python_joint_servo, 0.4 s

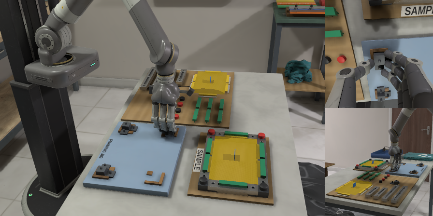R joints -16 39 -25 103 8 47 48, 615 -43 61, 3 -4 -100, 17 -98 4, 25, tips 0 -23 175, 30 22 178, 0 25 178, -30 18 176. Torso joints 736. Camera 1164 -1023 782, -43 75 -50, 88 48 -5
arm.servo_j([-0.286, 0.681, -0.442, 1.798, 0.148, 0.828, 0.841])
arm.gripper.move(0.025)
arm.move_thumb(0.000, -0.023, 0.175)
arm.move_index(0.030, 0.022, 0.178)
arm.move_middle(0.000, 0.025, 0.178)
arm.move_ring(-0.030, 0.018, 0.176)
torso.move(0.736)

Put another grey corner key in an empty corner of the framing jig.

arm.servo_j([-0.284, 0.690, -0.438, 1.796, 0.154, 0.820, 0.843])
arm.gripper.move(0.011)
arm.move_thumb(0.000, -0.014, 0.172)
arm.move_index(0.030, 0.018, 0.176)
arm.move_middle(0.000, 0.015, 0.175)
arm.move_ring(-0.030, 0.017, 0.176)
